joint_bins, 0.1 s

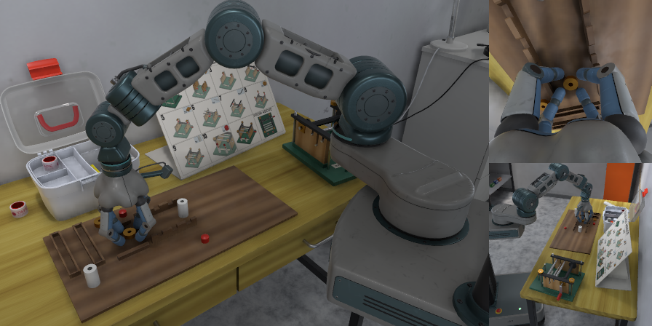R joints 30 -63 58 74 0 48 -63, 607 173 26, 0 0 -100, -9 100 0, 39, tips 0 -29 157, 28 0 157, 0 29 158, -28 0 158. Torso joints 582. Base. Camera 32 637 624, 44 -73 -52, -86 -52 0

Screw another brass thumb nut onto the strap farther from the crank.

128 128 128 128 128 128 128 52 128 133 127 124 128 128 128 124 128 132 128 128 128 128 128 128
